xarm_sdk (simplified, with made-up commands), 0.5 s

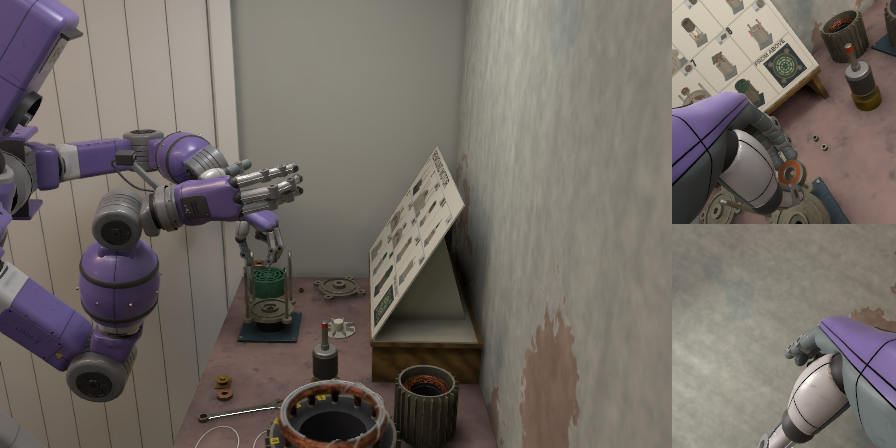R 545 -237 489, 83 53 17, 52 -85 10, 96, tips 15 -12 123, 21 106 124, 4 106 125, -13 107 122. L 544 92 201, 1 0 -100, -94 34 -1, 23, tips 15 -25 124, 25 -64 126, 7 -63 125, -10 -42 56. Base. Camera 483 -1164 747, 16 92 -35, 98 -18 0
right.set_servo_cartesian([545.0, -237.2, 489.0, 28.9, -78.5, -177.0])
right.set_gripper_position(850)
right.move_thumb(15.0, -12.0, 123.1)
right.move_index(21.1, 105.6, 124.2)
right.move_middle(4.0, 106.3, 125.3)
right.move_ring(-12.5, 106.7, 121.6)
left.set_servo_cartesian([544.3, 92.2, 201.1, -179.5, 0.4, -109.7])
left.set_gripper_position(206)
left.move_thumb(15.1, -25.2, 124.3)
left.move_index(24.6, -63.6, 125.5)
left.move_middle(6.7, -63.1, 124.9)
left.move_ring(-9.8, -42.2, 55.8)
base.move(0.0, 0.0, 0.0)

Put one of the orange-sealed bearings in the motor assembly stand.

right.set_servo_cartesian([544.8, -237.4, 489.1, 29.3, -78.3, -177.5])
left.set_servo_cartesian([567.2, 160.1, 184.6, -179.5, 0.2, -95.0])
left.set_gripper_position(76)
left.move_thumb(16.7, -38.3, 121.4)
left.move_index(23.3, -56.4, 123.4)
left.move_middle(6.4, -57.6, 123.0)
left.move_ring(-9.7, -42.2, 55.8)
base.move(-0.2, 0.1, 0.0)
